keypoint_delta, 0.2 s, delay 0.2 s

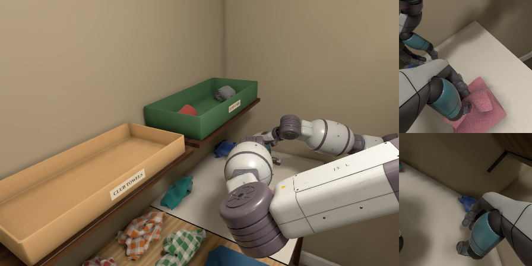R 258 637 1100, -3 98 19, -64 -17 75, 40, tips 22 28 153, 30 88 154, 5 89 154. L 233 680 902, -6 99 -12, -47 -13 -87, 8, tips 21 -45 151, 30 -73 154, 6 -74 153. Base. Camera 1518, -2 41 91, 100 5 0

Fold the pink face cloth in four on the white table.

R500500500t500500500i500500500m500500500 L503504504503501504496499491t501495499i500506498m500501500 B500500500
